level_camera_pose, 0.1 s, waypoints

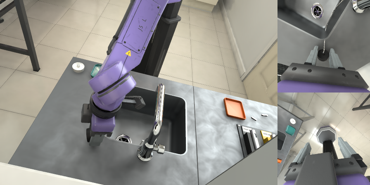R -199 224 780, 0 100 0, -59 0 80, 94. L -27 494 270, -14 99 -2, 16 0 -99, 38. Camera 1338, 14 74 66, 98 -19 0
R450556445500600500441500580094 L493623317486599498516500401038

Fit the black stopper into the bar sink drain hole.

L493623318488599499514500401034
